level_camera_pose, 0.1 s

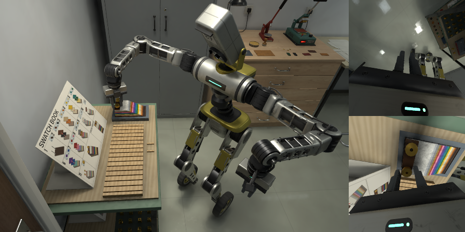R -269 811 1021, 0 100 0, 89 0 46, 35. L 294 737 468, 0 100 0, -72 0 70, 14. Base. Camera 915, 3 65 76, 100 -5 0
R433703505500600500589500546035 L573684367500600500428500570014 B500500500

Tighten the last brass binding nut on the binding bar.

R433703505500600500554500584035
